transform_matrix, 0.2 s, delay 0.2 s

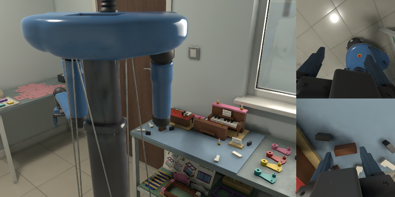R 464 -176 787, 0 0 -100, -76 64 0, 64. L 310 440 809, 0 0 -100, 30 -95 0, 94. Base. Camera -1043 -350 1563, 92 16 -37, 17 -99 -1
right matrix: -0.644 -0.765 0.002 0.464 -0.765 0.644 0.002 -0.176 -0.003 0.000 -1.000 0.787; gripper: 0.064
left matrix: 0.955 0.297 0.000 0.310 0.297 -0.955 -0.001 0.440 -0.001 0.001 -1.000 0.809; gripper: 0.094
base: 0.000 0.000 0.000

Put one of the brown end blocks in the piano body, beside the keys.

right matrix: -0.644 -0.765 0.001 0.465 -0.765 0.644 0.002 -0.177 -0.002 0.000 -1.000 0.768
